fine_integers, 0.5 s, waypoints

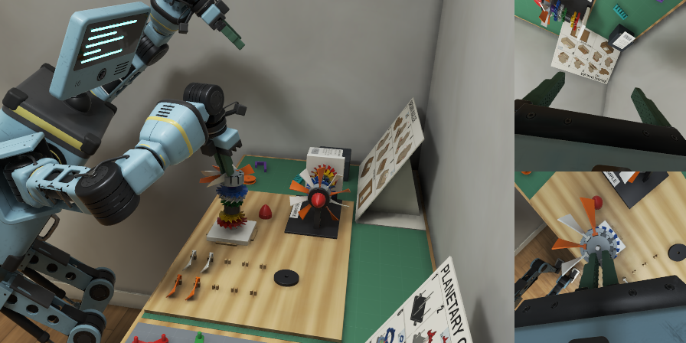R 554 -242 998, 25 24 -94, 71 -71 1, 8. L 603 48 1267, 71 0 -71, 0 100 0, 110. Base. Camera 493 -1432 1503, 11 91 -39, 99 -11 2
55397,-24213,99822,-27511,-11404,-4992,802,60289,4768,126705,-18,23568,9,11000,0,0,0

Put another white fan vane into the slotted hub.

55188,-23943,99793,-28663,-9015,-5193,2302,60287,4771,126704,-18,23567,8,11000,23,8,3
